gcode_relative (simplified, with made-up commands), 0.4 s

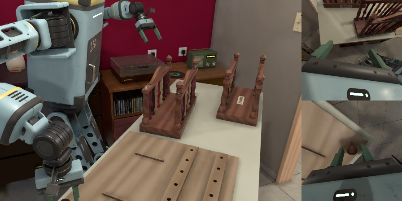R 130 -632 37, 0 0 -100, -90 -43 0, 50. L 339 350 297, 49 -42 -76, -64 -77 0, 110. Base. Camera 373 -1125 585, -3 91 -42, 100 4 2

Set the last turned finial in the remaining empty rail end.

T1 G91 G1 X-0.1 Y-0.2 Z-1.7 A0.0 B0.0 C0.0 S10.1
